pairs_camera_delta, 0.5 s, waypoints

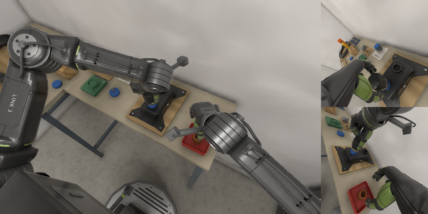R 120 61 554, 9 50 86, -7 -86 51, 62, tips 15 8 124, 24 85 126, 7 85 125, -10 40 66, -21 39 59. L -42 -52 645, 8 51 86, 62 65 -45, 61, tips 15 -8 124, 23 -85 125, 7 -85 126, -10 -40 66, -22 -39 59. Base. Camera 664, -8 -51 -85

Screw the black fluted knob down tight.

R: position x=+0 y=+0 z=+0 grip=+1 thumb thumb_x=+0 thumb_y=-1 thumb_z=+0 index index_x=+0 index_y=+0 index_z=+0 middle middle_x=-1 middle_y=+1 middle_z=+0 ring ring_x=+0 ring_y=+0 ring_z=+0 little little_x=+0 little_y=+0 little_z=+0 | L: position x=+1 y=+1 z=+0 rotation rx=-4.3 ry=-27.8 rz=-46.1 grip=-1 thumb thumb_x=+0 thumb_y=+0 thumb_z=+0 index index_x=+0 index_y=+0 index_z=+0 middle middle_x=+0 middle_y=+0 middle_z=+0 ring ring_x=+0 ring_y=+0 ring_z=+0 little little_x=+0 little_y=+0 little_z=+0 | base forward=+0 left=+0 turn_left=+0.0
